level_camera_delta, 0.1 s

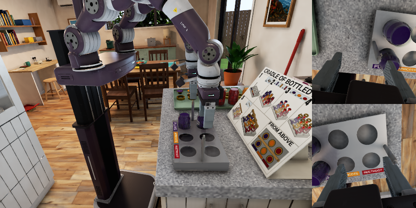R 152 305 503, 0 100 1, -6 1 -100, 67. L 155 305 740, 0 100 -1, -14 -1 -99, 78. Base. Camera 480, -3 43 90, 100 6 0

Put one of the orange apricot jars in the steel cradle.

R500500500 L530500545501502500500 B500500500
